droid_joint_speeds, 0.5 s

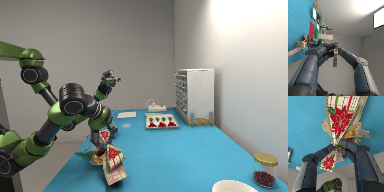R joints 13 34 101 -131 101 -31, 637 -224 89, 3 26 -96, -68 -70 -22, 7, tips 0 -11 143, 12 14 146, -12 12 146. L joints 10 20 116 112 -50 124, 610 100 322, 45 -89 2, 3 4 100, 1, tips 0 9 144, 12 -8 146, -12 -8 145. Torso joints 425. Camera 808 -790 364, -3 99 -17, 100 2 -6

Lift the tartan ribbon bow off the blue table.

[0.00, 0.07, 0.02, 0.01, 0.05, 0.06, 1.00, 0.000, 0.000, 0.000, 0.000, 0.000, 0.000, 0.000, 0.000, 0.000, 0.00, 0.00, 0.00, 0.00, 0.00, 0.00, 1.00, 0.000, 0.000, 0.000, 0.000, 0.000, 0.000, 0.000, 0.000, 0.000, 0.000]
